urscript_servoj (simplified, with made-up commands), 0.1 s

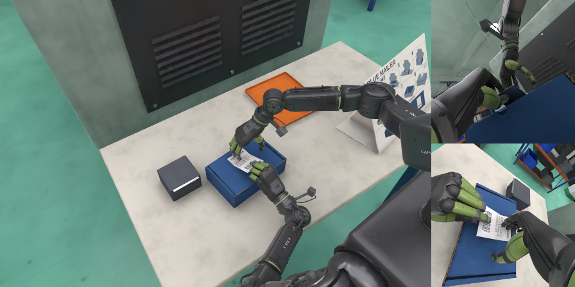R joints 77 23 -86 72 92 -58 -27, 553 -36 99, -3 -12 -99, 31 94 -13, 70, tips 15 4 124, 21 89 125, 4 88 125, -12 90 121, -27 90 109. L joints 23 12 -74 89 -86 -76 101, 496 -4 106, 95 6 -30, -30 -2 -95, 0, tips 15 -41 124, 16 -53 125, 6 -44 66, -10 -41 59, -21 -40 54. Torso joints 443. Base. Camera 36 421 989, 54 -33 -77, -58 -81 -6
right: servoj([1.3501, 0.3933, -1.5086, 1.2505, 1.6058, -1.0086, -0.4714])
right: rq_move(70)
right: set_thumb([0.015, 0.004, 0.124])
right: set_index([0.021, 0.089, 0.125])
right: set_middle([0.004, 0.088, 0.125])
right: set_ring([-0.012, 0.090, 0.121])
right: set_little([-0.027, 0.090, 0.109])
left: servoj([0.3970, 0.2096, -1.2836, 1.5448, -1.5061, -1.3281, 1.7642])
left: rq_move(255)
left: set_thumb([0.015, -0.041, 0.124])
left: set_index([0.016, -0.053, 0.125])
left: set_middle([0.006, -0.044, 0.066])
left: set_ring([-0.010, -0.041, 0.059])
left: set_little([-0.021, -0.040, 0.054])
set_torso([0.443])
set_base([0.000, 0.000, 0.0000])

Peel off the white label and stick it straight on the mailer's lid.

right: servoj([1.3296, 0.3880, -1.5127, 1.2338, 1.5990, -0.9973, -0.4853])
right: rq_move(67)
right: set_index([0.022, 0.089, 0.125])
right: set_middle([0.004, 0.089, 0.126])
right: set_ring([-0.012, 0.091, 0.122])
right: set_little([-0.027, 0.091, 0.109])
left: servoj([0.3983, 0.2088, -1.2831, 1.5418, -1.5048, -1.3266, 1.7660])
left: rq_move(254)
left: set_thumb([0.016, -0.046, 0.122])
left: set_index([0.017, -0.048, 0.123])
set_base([0.000, 0.000, -0.0001])
